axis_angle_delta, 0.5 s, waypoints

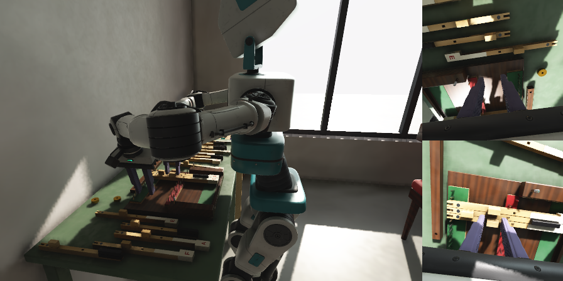R 386 44 67, -1 0 -100, -100 -2 1, 36. L 404 254 104, 1 -27 -96, 100 2 0, 36. Base. Camera 48 871 525, 19 -92 -34, -98 -20 -1

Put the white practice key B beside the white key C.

right position: 2.2 -18.1 1.3; rotation: 0.35 -0.27 -0.90 0.3
left position: 0.5 -17.2 0.0; rotation: 0.98 0.17 -0.05 1.4
base: 0.0 0.0 0.0
